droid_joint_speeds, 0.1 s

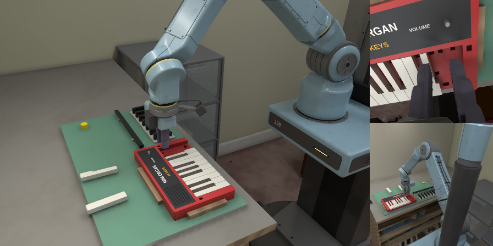R joints 9 43 14 97 -30 48 1, 601 0 75, 0 -3 -100, 1 -100 3, 18. Torso joints 524. Base. Camera 855 626 514, -39 -78 -49, -90 44 0

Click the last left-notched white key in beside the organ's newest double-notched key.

[-0.10, 0.42, -0.07, -0.99, -0.09, 0.66, -0.28, 0.75, 0.000, 0.000, 0.000, 0.00]
